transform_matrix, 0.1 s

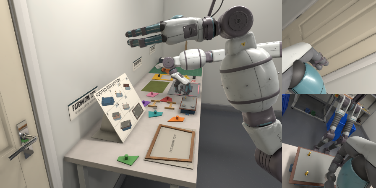R 769 -393 89, 0 0 -100, -93 38 0, 9, tips 24 36 133, 26 76 135, 9 55 82. L 839 365 588, 89 -45 -9, -43 -88 19, 119, tips 21 14 152, 30 -130 154, 6 -130 154. Base. Camera 672 1017 636, 26 -89 -36, -96 -28 -1
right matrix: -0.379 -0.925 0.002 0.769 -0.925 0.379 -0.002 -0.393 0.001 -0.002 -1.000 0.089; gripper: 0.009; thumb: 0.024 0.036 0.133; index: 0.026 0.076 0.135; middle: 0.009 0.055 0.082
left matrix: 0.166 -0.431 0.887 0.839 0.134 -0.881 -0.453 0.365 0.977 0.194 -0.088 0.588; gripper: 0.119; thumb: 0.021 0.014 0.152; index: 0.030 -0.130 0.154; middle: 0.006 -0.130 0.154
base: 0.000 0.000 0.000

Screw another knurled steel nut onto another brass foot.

right matrix: -0.178 -0.984 0.002 0.753 -0.984 0.178 -0.001 -0.422 0.001 -0.002 -1.000 0.093; gripper: 0.000; thumb: 0.024 0.038 0.132; index: 0.027 0.073 0.134; middle: 0.009 0.055 0.081
left matrix: 0.166 -0.430 0.887 0.839 0.134 -0.882 -0.452 0.366 0.977 0.194 -0.089 0.588; thumb: 0.021 0.013 0.152
